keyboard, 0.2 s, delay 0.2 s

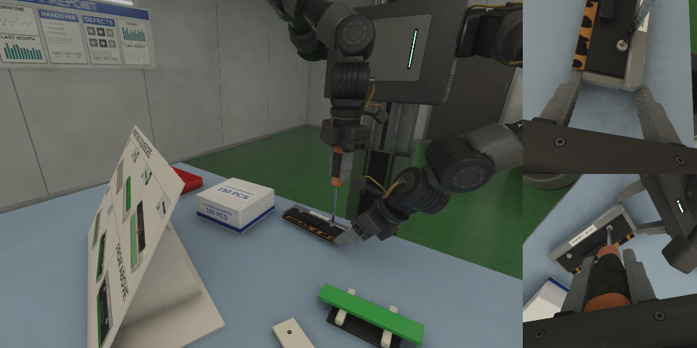R 184 226 586, 0 100 0, 37 0 -93, 29. L 212 374 549, -42 79 45, 73 0 68, 58. Base. Camera 392, 0 36 93, 100 0 0

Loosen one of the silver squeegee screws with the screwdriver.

R> a1 e26 x29 L> x10
